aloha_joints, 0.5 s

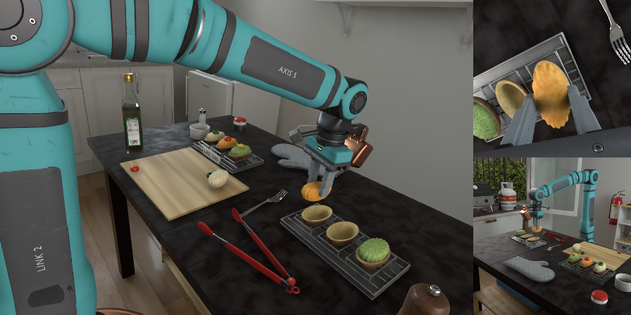R joints -1 -2 109 1 73 8, 624 14 127, -1 1 -100, 13 99 1, 38. Camera 140 -382 474, 47 77 -44, 87 -49 8
[-0.020, -0.032, 1.910, 0.013, 1.268, 0.147, 0.35]

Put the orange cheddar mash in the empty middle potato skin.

[0.116, 0.023, 1.889, -0.001, 1.230, -0.207, 0.33]
